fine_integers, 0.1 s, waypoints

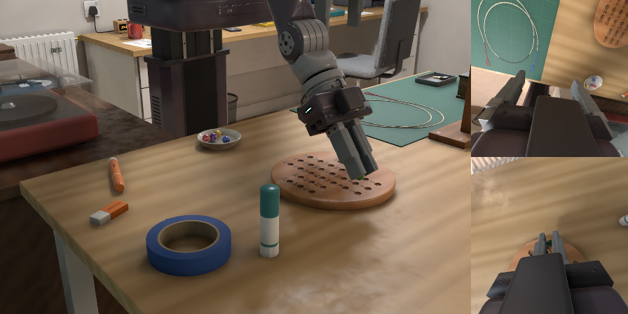R 669 -296 65, 65 -11 -75, -16 -99 1, 15. L 413 -34 225, 0 0 -100, 0 -100 0, 94. Camera 1075 -911 383, -69 61 -38, 67 74 -2
66895,-29632,6531,28738,-2289,10759,1470,41266,-3357,22459,-31396,2,31,9400

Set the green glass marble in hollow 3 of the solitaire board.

66257,-28836,4352,28743,-2225,10734,1211,41266,-3349,22441,-31406,2,15,9400
